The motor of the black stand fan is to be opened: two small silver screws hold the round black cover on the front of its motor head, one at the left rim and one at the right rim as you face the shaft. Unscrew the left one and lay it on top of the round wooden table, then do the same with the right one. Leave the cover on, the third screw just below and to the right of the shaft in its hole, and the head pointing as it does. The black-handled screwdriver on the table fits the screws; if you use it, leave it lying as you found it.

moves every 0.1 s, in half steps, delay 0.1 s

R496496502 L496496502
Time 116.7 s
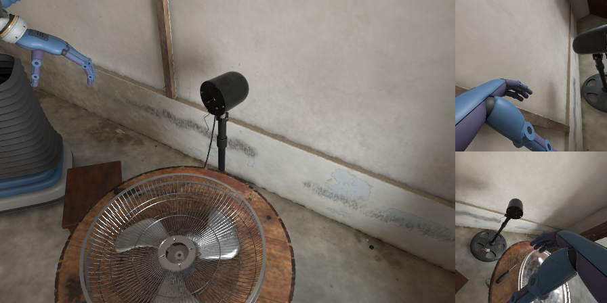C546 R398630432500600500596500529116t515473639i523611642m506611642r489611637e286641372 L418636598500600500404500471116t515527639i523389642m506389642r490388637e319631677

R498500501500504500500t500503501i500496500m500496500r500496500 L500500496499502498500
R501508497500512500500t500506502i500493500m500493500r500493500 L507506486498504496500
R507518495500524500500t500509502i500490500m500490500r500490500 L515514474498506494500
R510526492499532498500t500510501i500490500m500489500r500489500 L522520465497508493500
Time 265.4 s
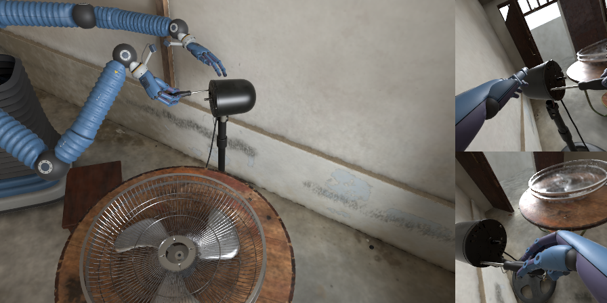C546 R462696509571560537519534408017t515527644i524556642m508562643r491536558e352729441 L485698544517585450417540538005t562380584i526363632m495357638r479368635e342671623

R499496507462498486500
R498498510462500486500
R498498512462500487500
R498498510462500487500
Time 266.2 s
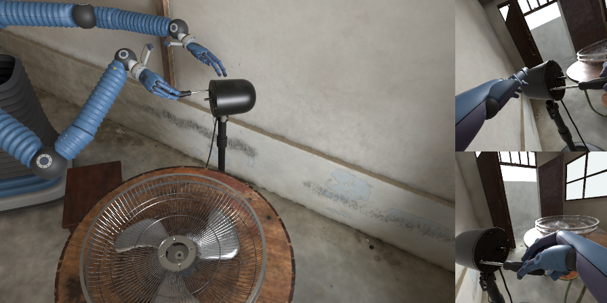C546 R461696510581558504521477405017t515527644i524556642m508562643r491536558e354721437 L485698544517585450417540538005t562380584i526363632m495357638r479368635e342671623

R498502510460500486500
R499500509462500487500
R500500506462498487500
R500500506462498487500
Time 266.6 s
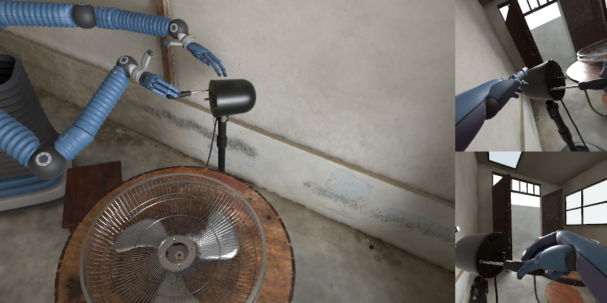C546 R461697511586550489518449416017t515527644i524556642m508562643r491536558e354718435 L485698544517585450417540538005t562380584i526363632m495357638r479368635e342671623

R499504507462500487500
R499504507462500486500t504526498
R500504504462498486500
R502502504462498487500
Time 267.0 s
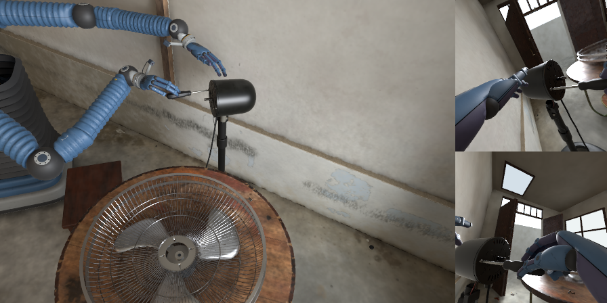C546 R461697511590537477513427433017t515527644i524556642m508561643r491536558e353717433 L485698544517585450417540538005t562380584i526363632m495357638r479368635e342671623

R500500504461500488500
R500502504460500486500
R501504502462498486500
R501504502462498487500
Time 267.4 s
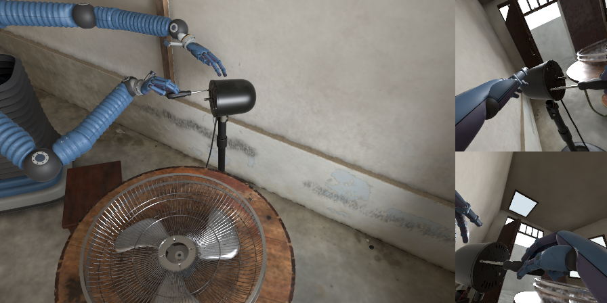C546 R461698511593521469506410457017t516527644i524556642m508561642r491536558e352715430 L485698544517585450417540538005t562380584i526363632m495357638r479368635e342671623

R502504504462500487500
R502504504462500487500
R502502499462498487500
R501500497461498488500
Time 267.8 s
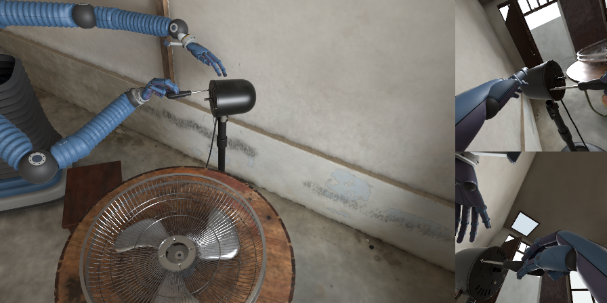C546 R461698511594504466498402483017t516527644i524556642m508561642r491536558e351713426 L485698544517585450417540538005t562380584i526363632m495357638r479368635e342671623

R502504499460498486500
R502504499462498486500
R502502499462498487500
R502500499461500488500
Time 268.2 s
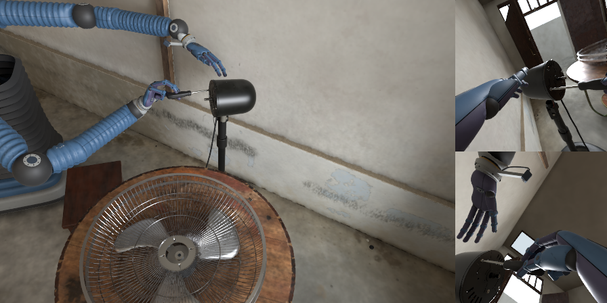C546 R461699511594486469489401511017t516527644i524556642m508561642r491536558e349711422 L485698544517585450417540538005t562380584i526363632m495357638r479368635e342671623

R502500499461500488500
R503500497462498487500
R502502495462498487500
R503500497462500487500
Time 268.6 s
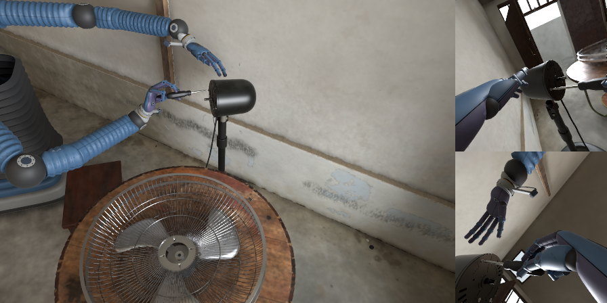C546 R461699511592470475480409537017t516527644i524556642m508561642r491536558e347708417 L485698544517585450417540538005t562380584i526363632m495357638r479368635e342671623

R502500499460500486500
R502498495460498486500
R503498492461498488500
R504498494462498487500
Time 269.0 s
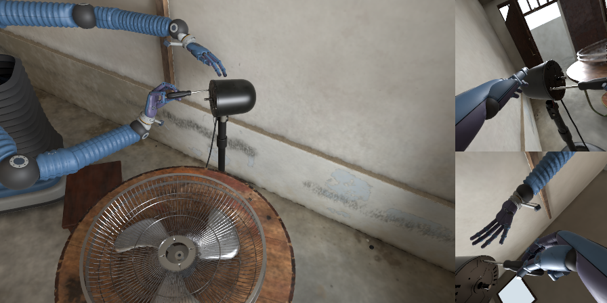C546 R461700510589456486472426561017t516527644i524556642m508561642r491536558e344704413 L486698544517585450417540538005t562380584i526363632m495357638r479368635e342671623

R503498497462500487500
R501496497468500491500
R502494499483500496500
R501492497495498498500
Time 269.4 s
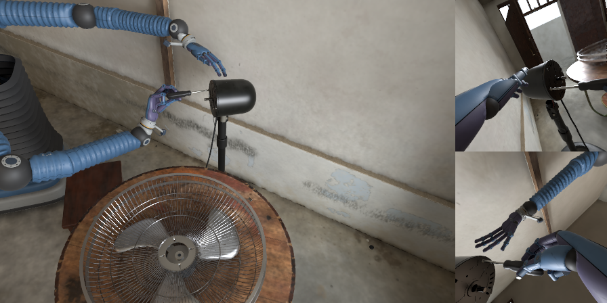C546 R461700510585448498468444577017t516527644i524556642m508561642r491536558e342699409 L486698544517585450417540538005t562380584i526363632m495357638r479368635e342671623

hold
R503494501
R498494501
R493494499
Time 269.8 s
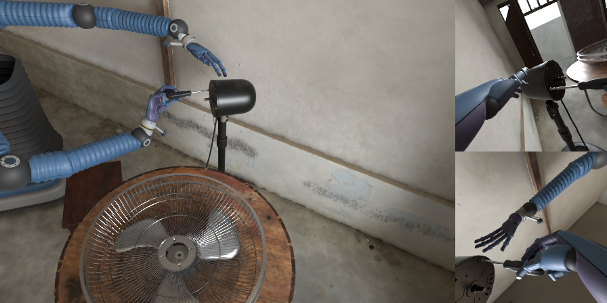C546 R461700510585447499467445577017t516527644i524556642m508561642r491536558e342699408 L485698544517585450417540538005t562380584i526363632m495357638r479368635e342671623

R488494498503500501500
R488490503516500508500
R491486504535498516500
R492486508557498522500t501526498i498491497m498484493
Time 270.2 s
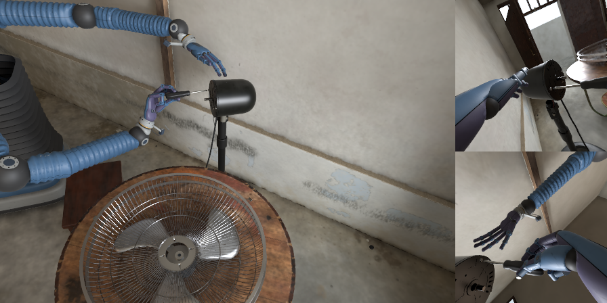C546 R460699509587451495469438572017t517527644i524556642m508561642r491536558e341699407 L486698544517585450417540538005t562380584i526363632m495357638r479368635e342671623

R492488508571500525500e519546542
R490488508577502524500e522548549
R492482508580504526500e523548551 L494494502
R492488508582504525500e521550552
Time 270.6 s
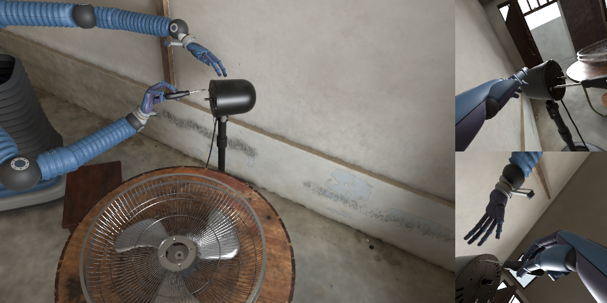C546 R459699509594475476483406531016t516527645i524556642m506561642r491536558e344707413 L486698544517585450417540538005t562380584i526363632m495357638r479368635e342671623

R495486504582502525500e519546551
R496484502580502526500e515542548 L496492500
R494480502580504526500e515538548
R494482502581504527500e515538548 L494496500
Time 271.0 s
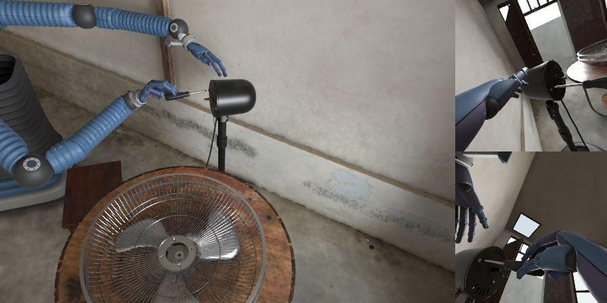C546 R459699509595510471501404473016t516527645i524556642m506561642r491536558e347715422 L486698544517585450417540538005t562380584i526363632m495357638r479368635e342671623

R497482499580502526500e512534545
R500484494580502526500e508534540
R500484494580502526500e506534541
R500486494578502526500t500526497e504538542
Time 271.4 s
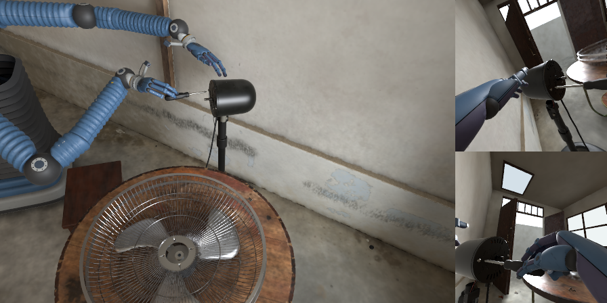C546 R459698509590541485516437424016t516527645i524556642m506561642r491536558e350722431 L486698544517585450417540538005t562380584i526363632m495357638r479368635e342671622

R500486494578502526500e502540542
R499488492578502526500e500542543
R501488491578502526500e497544545
R502492488578502526500e496546549
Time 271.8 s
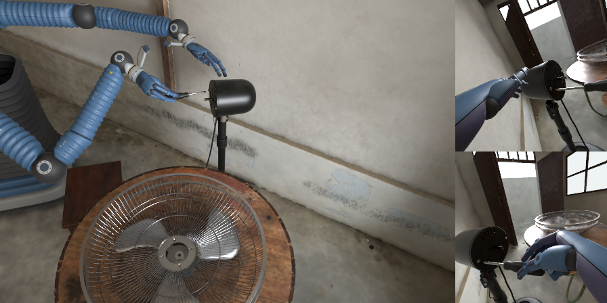C546 R459698509580558514522493403017t514527644i524556642m506561643r491536558e350730439 L486698544517585450417540538005t562380584i526363632m495357638r479368635e342671622

R502492490578502526500e494548554
R502498490578502526500e492552560
R502496490578502526500e493550566 L494494502
R501500491578502526500e490550571
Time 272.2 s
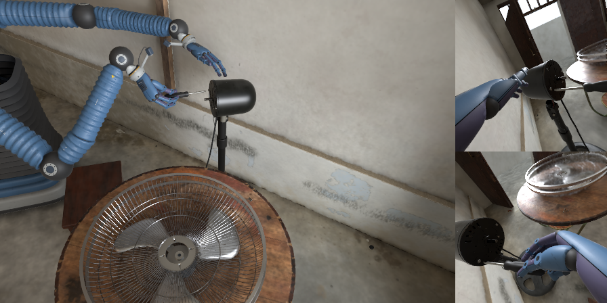C546 R459697509569554547517552416016t514527644i524556642m506561643r491536558e349739450 L486698544517585450417540538005t562380584i526363632m495357638r479368635e342671622

R501502493577502524500e491548577
R501504493577502524500
R502502495578502526500
R502502495578502526500e492534590
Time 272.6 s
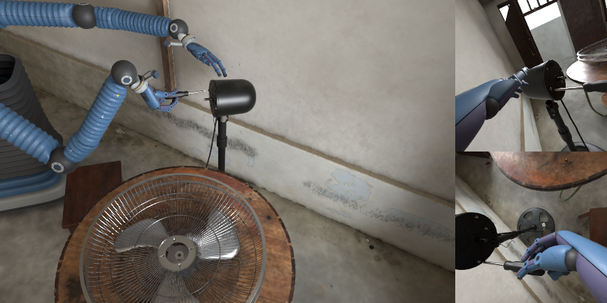C546 R459698508562531572502591459016t514527644i524556642m506561643r491536558e347749466 L486698544517585450417540538005t562380584i526363632m495357638r479368635e342671623

R501506497577502524500
R500508500577502524500
R501508502577500524500e481528558
R501506502569500521500e473530507
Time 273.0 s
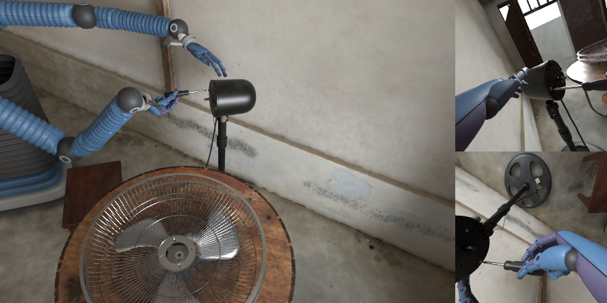C546 R460698509560497580483597516016t514527644i524556642m506561643r491536558e345756486 L486698544517585450417540538005t562380584i526363632m495357638r479368635e342671623

R500506500560502519500e470530491
R499500503545502514500e477524490
R499498503530500509500 L494494502
R499496503515500505500
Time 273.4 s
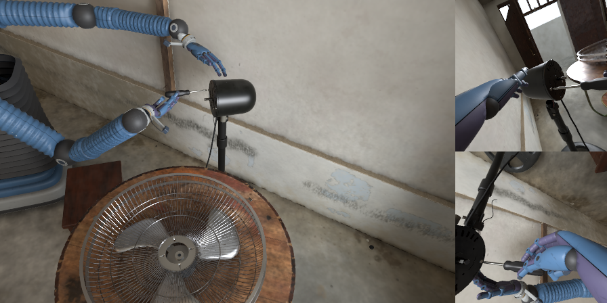C546 R460698508563474573472581552016t514527644i524556642m506561643r491536558e340762487 L486698544517585450417540538005t562380584i526363632m495357638r479368635e342671623

hold
hold
hold
hold
R498496501502500499500
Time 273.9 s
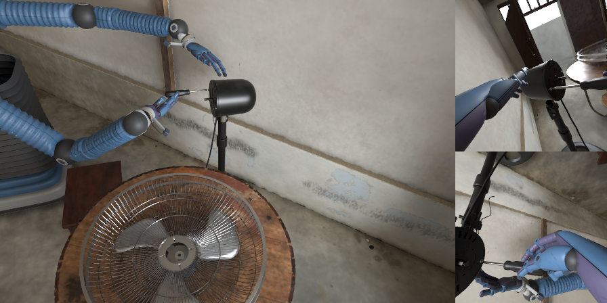C546 R461698508563472572471578556016t514527644i524556642m506561643r491536558e339762489 L486698544517585450417540538005t562380584i526363632m495357638r479368635e342671623

hold
hold
R501496502
R502498504
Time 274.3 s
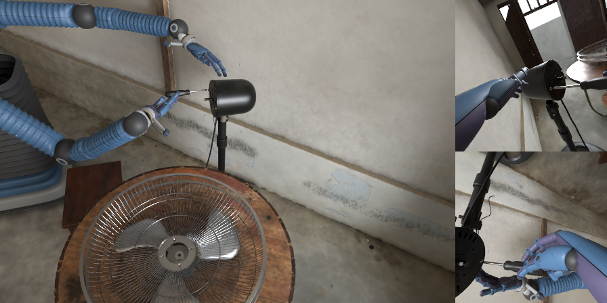C546 R461698508563471572471577556016t514527644i524556642m506561643r491536558e339763489 L486698544517585450417540538005t562380584i526363632m495357638r479368635e342671623

R501498502
hold
hold
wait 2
R499496503
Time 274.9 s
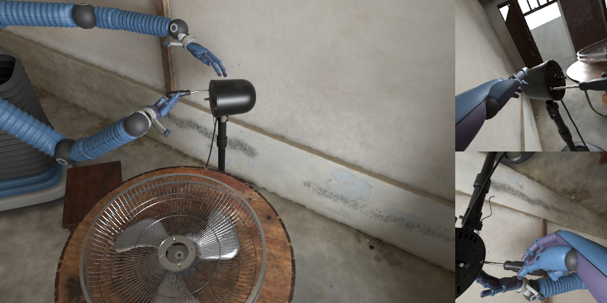C546 R461699509563471572471577556016t514527644i524556642m506561643r491536558e339762489 L486698544517585450417540538005t562380584i526363632m495357638r479368635e342671623

Rt503526497m500483492
hold
R498492501490500498500
R499490498477498492500
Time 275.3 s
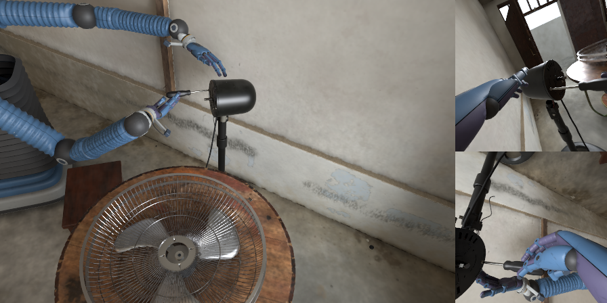C546 R461699509563471572471578556017t515527644i524556642m507561643r491536558e339762489 L486698544517585450417540538005t562380584i526363632m495357638r479368635e342671623

R500490496467498488500
R500490500462500487500
R498488501461500488500
R498490501462500487500
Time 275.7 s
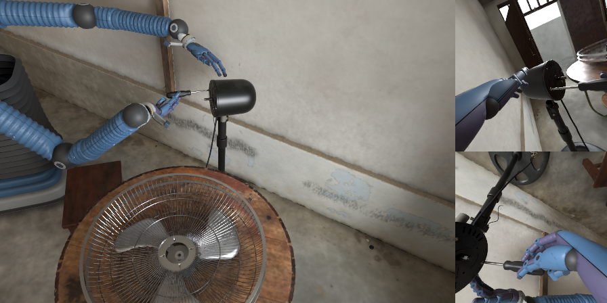C546 R462699509561485578478591535017t515527644i524556642m507561643r491536558e341760481 L486698544517585450417540538005t562380584i526363632m495357638r479368635e342671623

R500490500462500487500
R499490503462500487500
R499488503462500487500
R501488502463498489500
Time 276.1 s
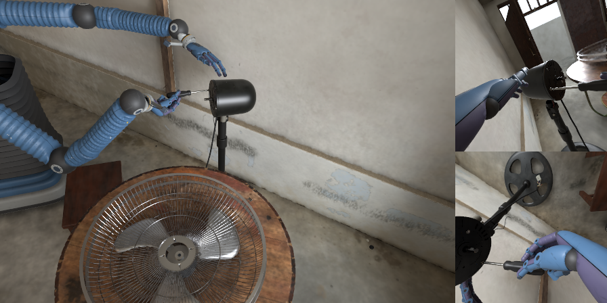C546 R462698509560501580487599508016t515527644i524556642m507561643r491536558e343755471 L486698544517585450417540538005t562380584i526363632m495357638r479368635e342671623

R498488501463498489500
R499490503462500487500
R500490504462500487500
R498490505462500487500
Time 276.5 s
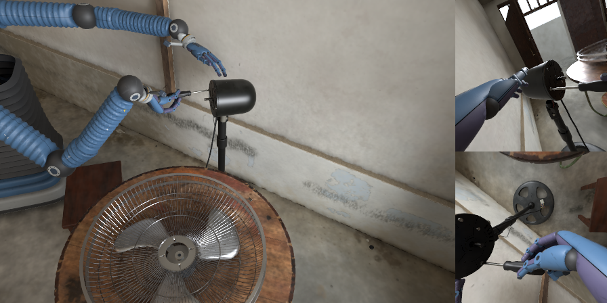C546 R462698508560518578495598481016t515527644i524556642m507562643r491536558e345750462 L486698544517585450417540538005t562380584i526363632m495357638r479368635e342671623

R498490505462500487500
R498490505462500487500
R499488507463500489500
R499488507463500489500
